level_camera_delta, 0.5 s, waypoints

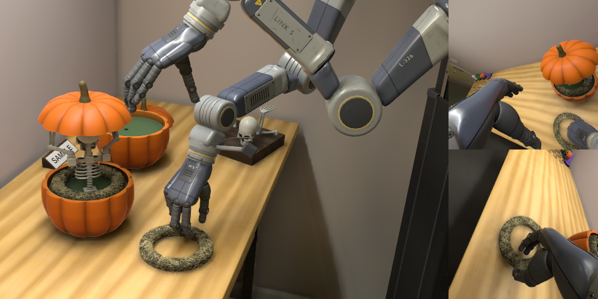R -22 702 1108, 10 98 14, -57 17 -80, 36, tips 15 21 125, 24 72 125, 6 72 125, -10 40 66, -22 39 60. L -86 396 1030, 0 100 0, 94 0 34, 96, tips 15 12 123, 21 -106 124, 4 -106 125, -13 -107 122, -28 -104 102. Base. Camera 737, 2 43 90, 100 -6 0

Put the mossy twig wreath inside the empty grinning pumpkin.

R502516502500500500498t500503500i500498500m500498500r500500499l500500500 L500500500500500500500 B500500500
